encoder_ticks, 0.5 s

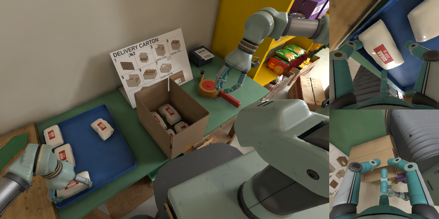R joints 138 57 -124 113 -70 87 53, 390 -222 258, -9 41 -91, -82 49 30, 20, tips 0 -18 146, 16 9 147, -15 9 147. L joints 115 82 -125 123 -122 95 15, 347 423 41, 0 0 -100, 100 5 0, 104, tips 0 59 146, 53 -31 147, -52 -30 146. Torso joints 273. Base. Camera 24 168 733, 58 -23 -78, -39 -92 -2
3617,2694,634,3334,1257,3043,2651,20,0,-18,146,16,9,147,-15,9,147,3353,2979,620,3442,665,3124,2214,104,0,59,146,53,-31,147,-52,-30,146,273,0,0,2048

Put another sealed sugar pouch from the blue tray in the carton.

3616,2693,634,3332,1257,3043,2650,20,0,-18,146,15,9,147,-15,9,147,3296,2970,638,3432,659,3081,2237,103,0,60,146,51,-29,146,-52,-30,147,272,0,0,2048
